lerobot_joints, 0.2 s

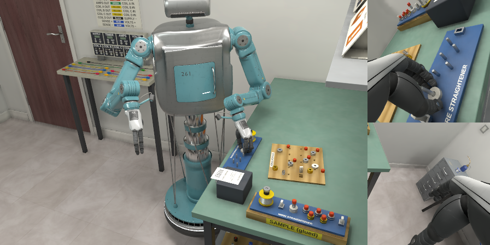R joints 31 35 -13 118 30 -96 26, 492 -283 1021, 0 0 -100, 100 0 0, 96, tips 15 -12 123, 21 106 124, 4 106 125. L joints 6 23 -38 122 -14 -91 63, 376 176 846, 0 0 -100, -93 -37 0, 25, tips 16 -25 124, 24 -65 126, 7 -66 125. Torso joints 370. Base. Camera 1696 -190 1778, -87 6 -49, 12 99 -7
{"right_j1.pos": 30.7, "right_j2.pos": 34.9, "right_j3.pos": -13.2, "right_j4.pos": 118.4, "right_j5.pos": 30.4, "right_j6.pos": -96.2, "right_j7.pos": 26.0, "right_grip.pos": 100, "right_thumb_x.pos": 15.0, "right_thumb_y.pos": -12.0, "right_thumb_z.pos": 123.1, "right_index_x.pos": 21.2, "right_index_y.pos": 105.6, "right_index_z.pos": 124.3, "right_middle_x.pos": 4.0, "right_middle_y.pos": 106.3, "right_middle_z.pos": 125.3, "left_j1.pos": 5.7, "left_j2.pos": 23.3, "left_j3.pos": -38.3, "left_j4.pos": 122.0, "left_j5.pos": -14.0, "left_j6.pos": -91.0, "left_j7.pos": 62.7, "left_grip.pos": 26, "left_thumb_x.pos": 15.5, "left_thumb_y.pos": -25.2, "left_thumb_z.pos": 124.4, "left_index_x.pos": 24.3, "left_index_y.pos": -65.1, "left_index_z.pos": 125.5, "left_middle_x.pos": 6.7, "left_middle_y.pos": -66.0, "left_middle_z.pos": 125.4, "t1.pos": 370.2, "forward.pos": 0.0, "left.pos": 0.0, "turn_left.pos": 0.0}

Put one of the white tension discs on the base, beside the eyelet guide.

{"right_j1.pos": 30.7, "right_j2.pos": 34.9, "right_j3.pos": -13.2, "right_j4.pos": 118.4, "right_j5.pos": 30.4, "right_j6.pos": -96.2, "right_j7.pos": 26.0, "right_grip.pos": 100, "right_thumb_x.pos": 15.0, "right_thumb_y.pos": -12.0, "right_thumb_z.pos": 123.1, "right_index_x.pos": 21.2, "right_index_y.pos": 105.6, "right_index_z.pos": 124.3, "right_middle_x.pos": 4.0, "right_middle_y.pos": 106.3, "right_middle_z.pos": 125.3, "left_j1.pos": 5.7, "left_j2.pos": 23.3, "left_j3.pos": -38.3, "left_j4.pos": 122.0, "left_j5.pos": -14.0, "left_j6.pos": -91.0, "left_j7.pos": 62.7, "left_grip.pos": 31, "left_thumb_x.pos": 15.5, "left_thumb_y.pos": -23.3, "left_thumb_z.pos": 124.4, "left_index_x.pos": 24.4, "left_index_y.pos": -67.8, "left_index_z.pos": 125.5, "left_middle_x.pos": 6.7, "left_middle_y.pos": -68.6, "left_middle_z.pos": 125.4, "t1.pos": 370.2, "forward.pos": 0.0, "left.pos": 0.1, "turn_left.pos": 0.0}
